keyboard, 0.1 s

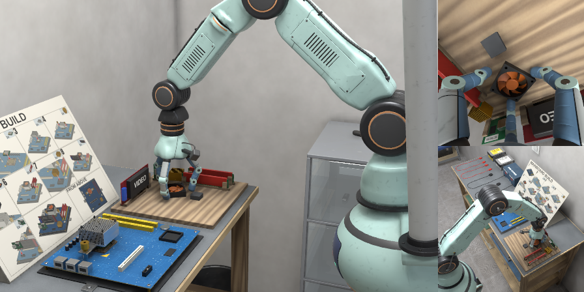R -117 577 1355, 0 100 1, -98 0 -20, 76, tips 0 -46 147, 40 23 147, -40 23 147. Base. Camera 605, 0 32 95, 100 0 0

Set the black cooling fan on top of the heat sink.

> x10
